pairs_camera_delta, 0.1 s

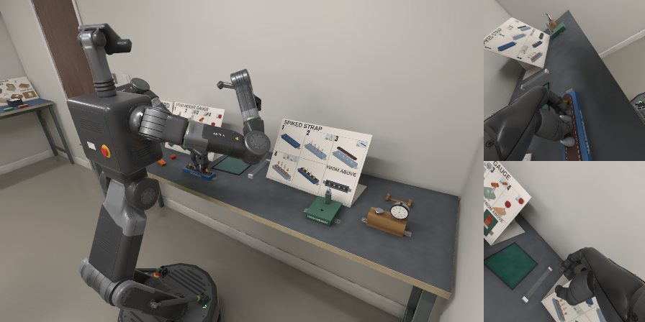R 32 -194 1249, 6 89 46, 36 -45 82, 24, tips 15 27 124, 24 66 125, 7 66 125, -10 40 66, -21 39 59. L -213 37 1407, 6 89 46, -93 -11 35, 8, tips 14 -34 124, 24 -55 126, 6 -57 125, -10 -43 56, -22 -42 51. Base. Camera 699, -7 -89 -45

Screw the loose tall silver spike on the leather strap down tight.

R: position x=+0 y=+0 z=+0 thumb thumb_x=+0 thumb_y=+0 thumb_z=+0 middle middle_x=+0 middle_y=+0 middle_z=+0 ring ring_x=+0 ring_y=+0 ring_z=+0 little little_x=+0 little_y=+0 little_z=+0 | L: position x=+0 y=+1 z=+0 rotation rx=-0.2 ry=-2.0 rz=-0.9 grip=+2 thumb thumb_x=+0 thumb_y=+1 thumb_z=+0 index index_x=+0 index_y=-1 index_z=+0 middle middle_x=+0 middle_y=-1 middle_z=+0 ring ring_x=+0 ring_y=+0 ring_z=+0 little little_x=+0 little_y=+0 little_z=+0 | base forward=+0 left=+0 turn_left=+0.0
